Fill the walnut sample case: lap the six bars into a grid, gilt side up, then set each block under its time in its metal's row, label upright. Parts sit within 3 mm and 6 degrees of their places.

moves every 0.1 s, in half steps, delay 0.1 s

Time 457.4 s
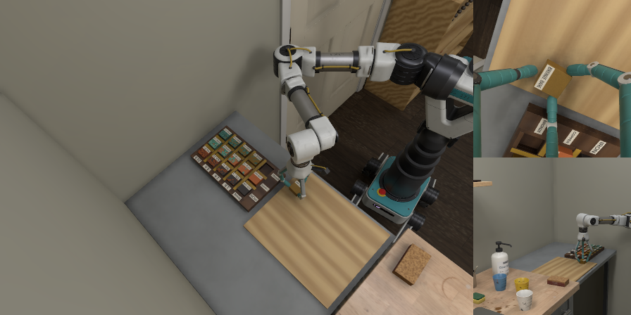C560 R526779375500600500424500435044t500473699i525514699m475514699e524715467

Rt500502499i492496498m508496498
Rt500506498i487494496m513493496
R503484501
R503462501
R490440511497500499500
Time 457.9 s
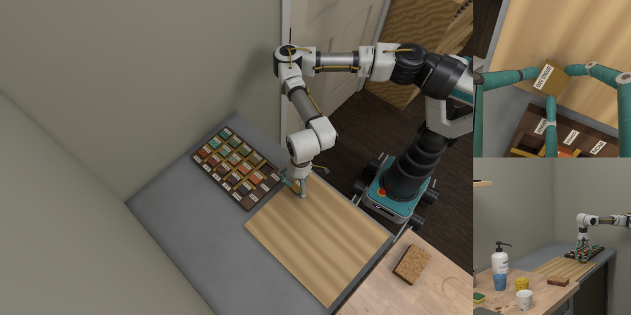C560 R526778375500600500424500435040t500475698i524512699m476512699e524715467

R465430530493498500500
R435438554488496500500m513495497
R412458574487494502500
R400478581484494501500
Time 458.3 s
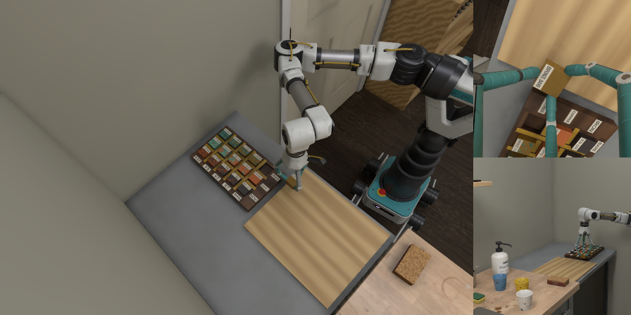C560 R521769379500600497424498435040t500475698i524512699m476512699e525712472

R400494581487494502500
R416506569487494501500
R438518552
R463518531494498502500m513496497
